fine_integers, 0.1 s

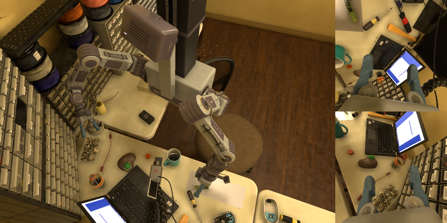R 420 -265 290, 40 66 -64, 87 -6 49, 72. L 364 324 280, 46 -12 -88, 88 19 43, 72. Base. Camera 621 355 1282, -43 -30 -85, -54 84 -2
42037,-26536,29019,-17869,-20554,-12595,7200,36431,32412,28013,17293,20463,2930,7200,0,0,0

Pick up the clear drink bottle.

44308,-23112,23656,-20670,-15118,-14788,7200,36682,32499,23894,19699,18811,5044,7200,-7,0,0
